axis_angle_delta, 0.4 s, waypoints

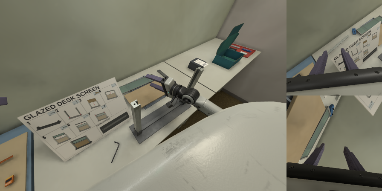R 527 -290 180, 93 29 -23, 12 36 92, 70. L 492 284 359, 61 -24 -75, -38 -93 0, 50. Base. Head -28 50. Camera 138 -36 583, 57 -30 -77, -47 -88 0

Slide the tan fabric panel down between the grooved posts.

right position: -2.5 -2.7 -5.3; rotation: 0.63 0.43 -0.65 16.8
left position: 0.0 0.0 0.0
